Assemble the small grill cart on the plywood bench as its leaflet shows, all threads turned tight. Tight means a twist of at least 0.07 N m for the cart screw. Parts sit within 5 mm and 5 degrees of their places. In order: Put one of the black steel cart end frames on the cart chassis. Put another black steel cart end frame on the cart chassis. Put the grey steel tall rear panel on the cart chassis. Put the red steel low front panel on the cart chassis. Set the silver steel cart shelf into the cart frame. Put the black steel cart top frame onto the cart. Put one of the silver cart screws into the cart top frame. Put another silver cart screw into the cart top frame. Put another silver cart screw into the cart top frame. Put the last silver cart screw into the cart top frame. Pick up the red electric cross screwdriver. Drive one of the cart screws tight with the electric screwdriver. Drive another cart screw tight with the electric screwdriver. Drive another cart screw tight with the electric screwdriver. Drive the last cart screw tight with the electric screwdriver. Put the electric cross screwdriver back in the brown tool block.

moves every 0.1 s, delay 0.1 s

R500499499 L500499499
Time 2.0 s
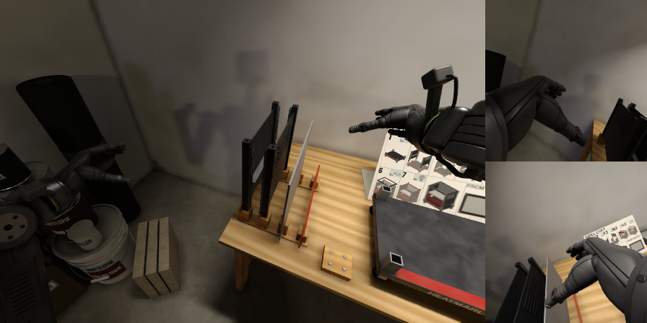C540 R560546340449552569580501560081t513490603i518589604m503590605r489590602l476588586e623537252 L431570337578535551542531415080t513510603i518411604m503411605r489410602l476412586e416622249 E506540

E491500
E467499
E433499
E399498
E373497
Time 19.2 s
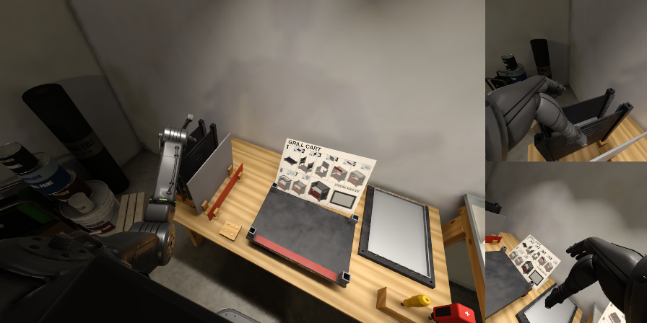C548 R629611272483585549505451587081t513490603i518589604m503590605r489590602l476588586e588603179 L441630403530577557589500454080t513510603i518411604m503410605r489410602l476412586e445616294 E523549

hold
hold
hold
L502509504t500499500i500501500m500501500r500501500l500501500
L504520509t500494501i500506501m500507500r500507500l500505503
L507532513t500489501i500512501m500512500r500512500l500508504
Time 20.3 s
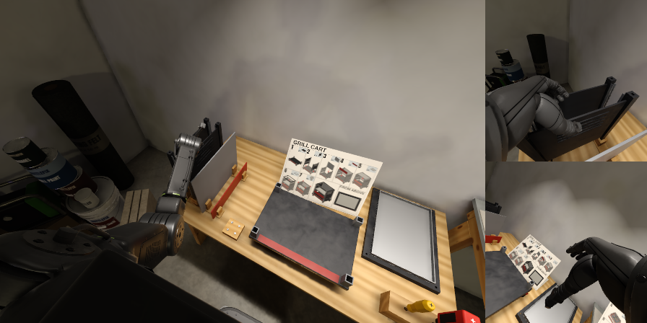C548 R629611270484585549506451587081t513490603i518589604m503590605r489590602l476588586e587603177 L447646409531577556588500452045t513489605i518432606m503432605r490431602l477427592e449614297 E524549

Lt500496500i500502500m500501500r500506500l500508500
Lt501481496i500509498m500505499r500505500l500507500
Lt500499500i500504500m500504500r500503500l500501500
Lt500498500m500505500r500504500l500504500
Lt500502501i500499500m500500501r500502500l500502500
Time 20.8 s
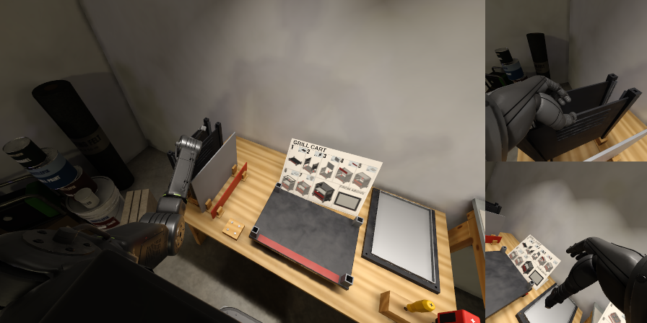C548 R629611270484585549506451587081t513490603i518589604m503590605r489590602l476588586e587603177 L447647409531577556588500452023t513476604i518442605m503439605r490440602l477437592e450614298 E524549

Lt502481494i500509497m500504498
L498499499t500501500i501500500m500502500
Li500499501
L498499499
L498499499
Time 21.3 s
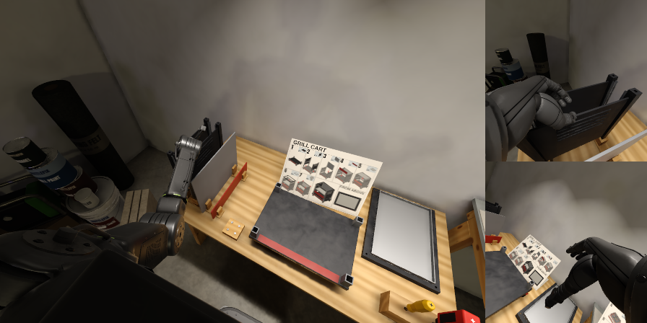C548 R629611270484585549506451587081t513490603i518589604m503590605r489590602l476588586e587603177 L447647409531577556588500452021t513476604i518443605m503442605r490441602l477439592e450614298 E524549

hold
hold
L502506504
L505514508
L506521509
L504524507
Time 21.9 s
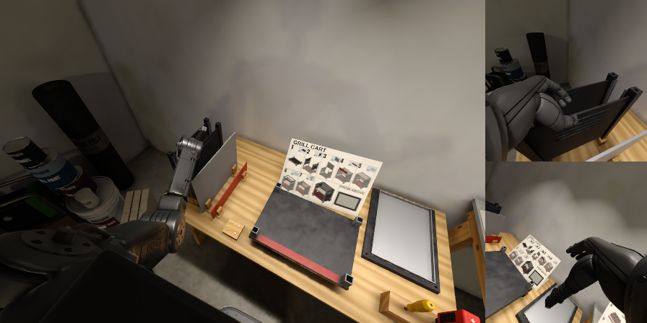C548 R629611270484585549506451587081t513490603i518589604m503590605r489590602l476588586e587603177 L447650411531577556588500452024t513479604i518442605m503442605r490441602l477439592e450613299 E524549

L502526503
L500525500
L499523499
L499519498
L499512499
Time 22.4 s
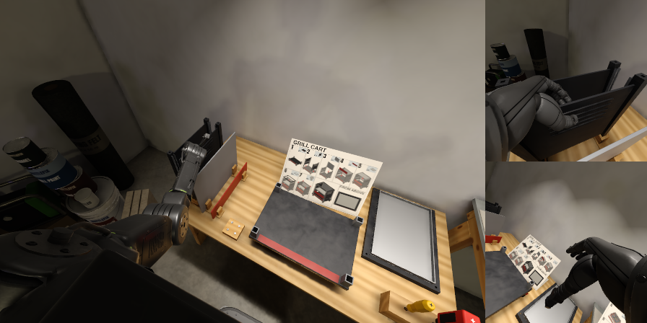C548 R629611270484585549506451587081t513490603i518589604m503590605r489590602l476588586e587603177 L448660412531577556588500452024t513479604i518442605m503442605r490441602l477439592e452611302 E524549

hold
hold
hold
hold
Lt500498500i500503500m500503500r500503500l500503500
Lt500496500i500506500m500505500r500505500l500505500
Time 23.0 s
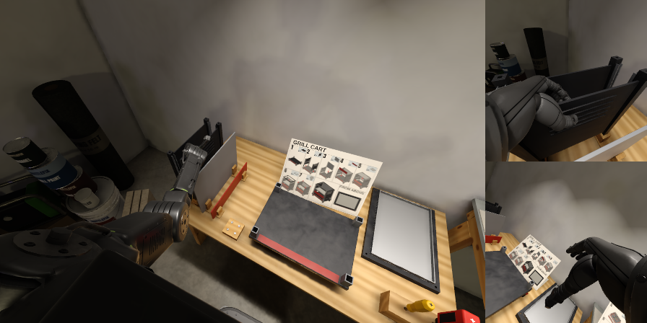C548 R629611270484585549506451587081t513490603i518589604m503590605r489590602l476588586e587603177 L448662412530577556588500452024t513479604i518442606m503442605r490441602l477439592e452610304 E524549

Lm500505500r500505500l500505500
Lt500496501i500506500m500505500r500505500l500505500
Li500506500m500505500r500505500l500505500
Lt500496500i500506500m500505500r500505500l500505500
Lt500494500i500506500m500505500r500505500l500506500
